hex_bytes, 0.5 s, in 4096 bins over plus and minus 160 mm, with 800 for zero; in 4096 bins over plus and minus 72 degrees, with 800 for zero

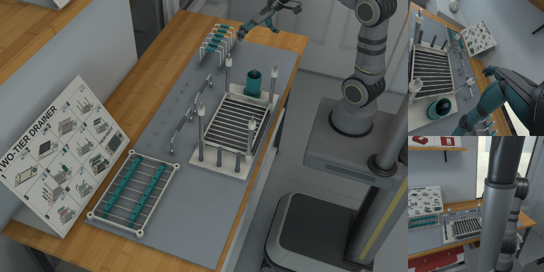R 190 859 1246, -1 100 -3, -95 -1 -32, 81, tips 13 -31 90, 18 110 90, 3 110 91. Base. Camera 1141, 0 74 67, 100 0 0

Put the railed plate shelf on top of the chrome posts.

7F67F88017FD803800000800800800800800800800800800800A91800
